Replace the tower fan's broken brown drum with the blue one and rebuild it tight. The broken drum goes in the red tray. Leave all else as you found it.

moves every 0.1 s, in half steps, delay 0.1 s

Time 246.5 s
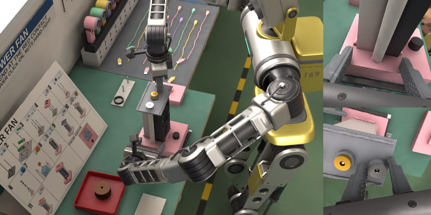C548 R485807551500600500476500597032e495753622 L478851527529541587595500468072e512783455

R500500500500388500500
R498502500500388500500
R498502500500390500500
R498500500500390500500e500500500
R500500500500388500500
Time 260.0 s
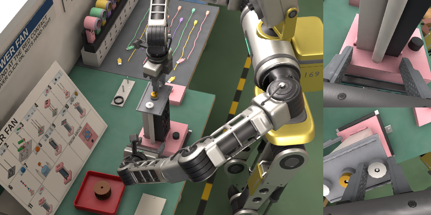C548 R486807551500600500538500593032e495752622 L478851528529541587595500468072e512783455

R500500500500388500500
R500502500500390500500
R498500500500390500500
R498500500500388500500
R498502500500388500500
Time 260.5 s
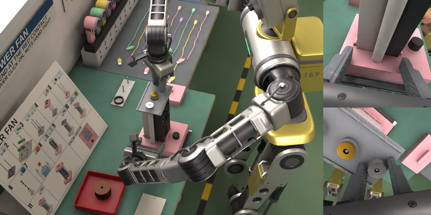C548 R485807551500600500439500579032e495754622 L478851528529541587595500468072e512783455

R500502500500390500500
R498500500500390500500
R498500500500388500500
R498500500500388500500e500500500
R500502500500388500500
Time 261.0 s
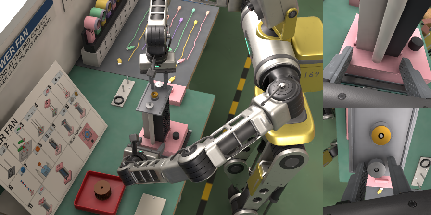C548 R485807551500600500401500487032e494756622 L478851527529541587595500468072e512783455

R500502500500390500500
R498500500500390500500
R498500500500388500500
R498500500500388500500
R500500500500390500500
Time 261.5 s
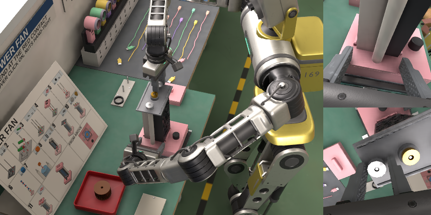C548 R485807551500600500462500408032e494757622 L478851527529541587595500468072e512783455

R500502500500390500500
R498502498500388500500
R498500498500388500500
R498500500500388500500e500498500
R498502502500390500500
